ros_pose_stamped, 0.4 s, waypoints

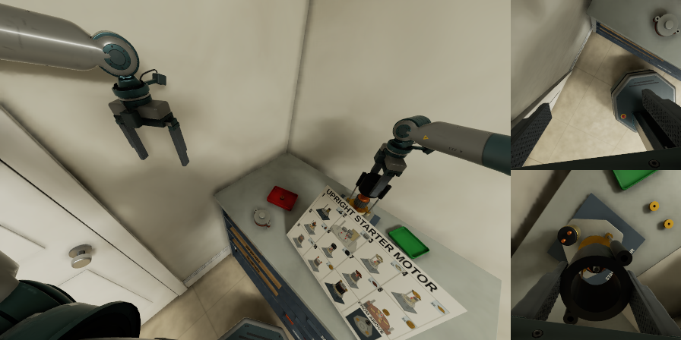R 696 -348 1088, 0 0 -100, -99 12 0, 78. L 469 370 1290, 0 0 -100, 0 -100 0, 128. Base. Camera 138 17 1608, 72 16 -68, 21 -98 0
right_pose: {position: {x: 0.6957, y: -0.3480, z: 1.0884}, orientation: {x: 0.664, y: -0.747, z: -0.002, w: 0.000}}
right_gripper: {position: 0.0778}
left_pose: {position: {x: 0.4688, y: 0.3702, z: 1.2900}, orientation: {x: 1.000, y: 0.000, z: -0.001, w: 0.000}}
left_gripper: {position: 0.1280}
base: {forward: 0.0000, left: 0.0000, turn_left: 0.000}

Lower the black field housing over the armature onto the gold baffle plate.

right_pose: {position: {x: 0.6956, y: -0.3472, z: 1.0795}, orientation: {x: 0.664, y: -0.747, z: -0.002, w: 0.000}}
right_gripper: {position: 0.0678}
left_pose: {position: {x: 0.4688, y: 0.3709, z: 1.2899}, orientation: {x: 1.000, y: 0.000, z: 0.000, w: 0.001}}
